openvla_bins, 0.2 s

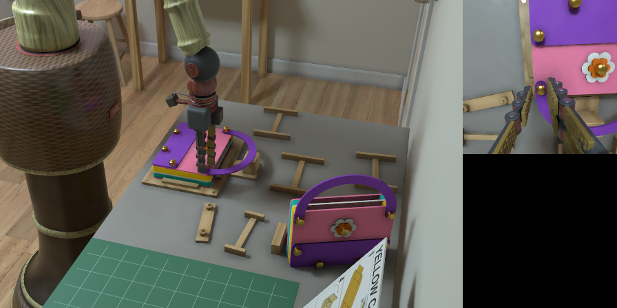R -70 20 1523, -1 82 58, 29 -55 78, 25. Base. Camera 973, 0 -82 -57

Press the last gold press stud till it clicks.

128 125 125 128 129 127 48 128 128 128
